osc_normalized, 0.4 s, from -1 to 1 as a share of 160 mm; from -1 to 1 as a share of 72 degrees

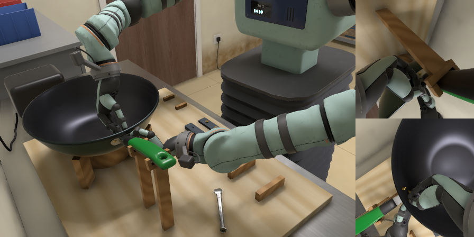R 580 -17 1017, 2 89 -46, 24 -46 -86, 0, tips 10 38 102, 18 44 104, 3 48 104. L 580 -5 1005, 43 -75 51, -23 46 86, 0, tips 16 -28 90, 16 -45 91, 5 -36 61. Base. Camera 831 484 1397, -52 -65 -56, -75 66 -7

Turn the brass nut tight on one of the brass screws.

[0.000, 0.000, 0.000, 0.000, 0.000, 0.000, 1.00, 0.000, 0.000, 0.000, 0.000, 0.000, 0.000, 0.000, 0.000, 0.000, -0.001, 0.002, 0.004, 0.020, -0.281, 0.078, 0.99, 0.002, -0.014, -0.001, 0.002, 0.012, 0.000, 0.000, 0.000, -0.007, 0.000, 0.000, 0.000]
